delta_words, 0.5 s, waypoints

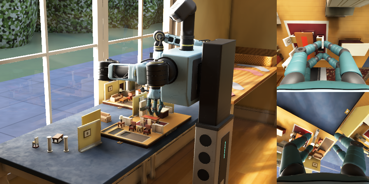R 124 471 2147, -1 100 0, -4 0 -100, 57, tips 19 -36 131, 19 37 131, -19 36 131, -19 -36 131. L 96 617 1825, 0 100 0, 54 0 84, 0, tips 19 7 131, 19 -8 131, -19 -6 130, -19 5 130. Base. Camera 671, 0 27 96, 100 -1 0

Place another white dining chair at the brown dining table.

R right 0 open 1t500500500i500500500m500500500r500500500 L down 6 tipaway 0t500489496i499517492m500513494r500487494 B500500500
